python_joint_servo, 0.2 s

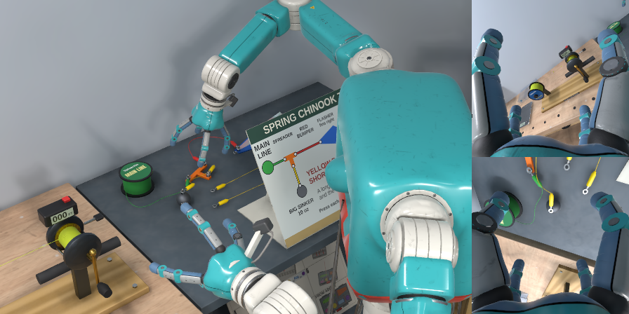R joints 77 82 -82 122 77 -69 -36, 441 -338 176, 28 -4 -96, -11 99 -7, 117, tips 0 -66 124, 65 0 124, 0 65 124, -65 0 124. L joints 6 56 33 130 -75 56 -102, 393 322 431, 66 -75 -7, -75 -67 5, 126, tips 0 73 123, 73 0 123, 0 -73 123, -73 0 123. Torso joints 531. Base. Camera 278 1261 1258, 4 -82 -57, -100 -3 -3
right.servo_j([1.341, 1.423, -1.423, 2.123, 1.340, -1.199, -0.636])
right.gripper.move(0.117)
right.move_thumb(0.000, -0.066, 0.124)
right.move_index(0.065, 0.000, 0.124)
right.move_middle(0.000, 0.065, 0.124)
right.move_ring(-0.065, 0.000, 0.124)
left.servo_j([0.106, 0.972, 0.572, 2.266, -1.305, 0.982, -1.788])
left.gripper.move(0.126)
left.move_thumb(0.000, 0.073, 0.123)
left.move_index(0.073, 0.000, 0.123)
left.move_middle(0.000, -0.073, 0.123)
left.move_ring(-0.073, 0.000, 0.123)
torso.move(0.531)
base.move(0.000, 0.000, 0.000)

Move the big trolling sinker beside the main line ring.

right.servo_j([1.369, 1.474, -1.397, 2.206, 1.338, -1.226, -0.595])
right.gripper.move(0.126)
right.move_thumb(0.000, -0.072, 0.124)
right.move_index(0.072, 0.000, 0.123)
right.move_middle(0.000, 0.073, 0.123)
right.move_ring(-0.072, 0.000, 0.123)
left.servo_j([0.106, 0.973, 0.572, 2.266, -1.306, 0.982, -1.787])
